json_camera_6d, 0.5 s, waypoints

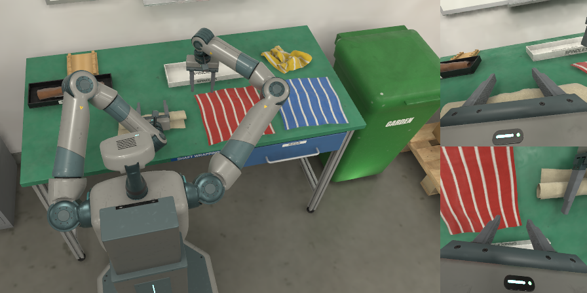R -76 -249 1746, -5 60 80, -100 -4 -2, 72. L -294 -180 1753, -18 -62 76, 98 -11 14, 99. Base. Camera 2195, 5 -60 -80
{"right": {"position": [-0.076, -0.249, 1.746], "rotation": [-0.022, 0.799, -0.601, -0.999, -0.045, -0.024], "gripper": 0.072}, "left": {"position": [-0.294, -0.180, 1.753], "rotation": [0.002, -0.777, -0.629, 0.984, -0.110, 0.139], "gripper": 0.099}, "base": [0.000, 0.000, 0.000]}

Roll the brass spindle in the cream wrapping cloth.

{"right": {"position": [-0.077, -0.249, 1.747], "rotation": [-0.022, 0.799, -0.601, -0.999, -0.045, -0.024], "gripper": 0.072}, "left": {"position": [-0.294, -0.173, 1.759], "rotation": [0.003, -0.778, -0.629, 0.984, -0.109, 0.139], "gripper": 0.099}, "base": [0.000, 0.000, 0.000]}
